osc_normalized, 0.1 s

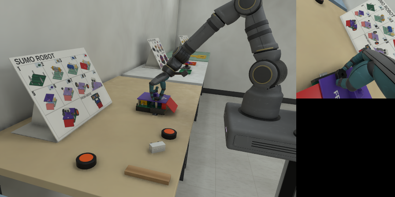R 476 -19 78, 0 0 -100, 84 54 0, 11, tips 10 21 104, 13 53 106, 6 37 56. Base. Camera 263 868 378, 26 -91 -32, -96 -29 5

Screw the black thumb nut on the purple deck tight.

[-0.004, 0.000, 0.002, 0.001, -0.001, -0.112, 1.00, 0.000, 0.000, 0.000, -0.001, 0.007, 0.001, 0.000, 0.000, 0.000, 0.000, 0.000, 0.000]
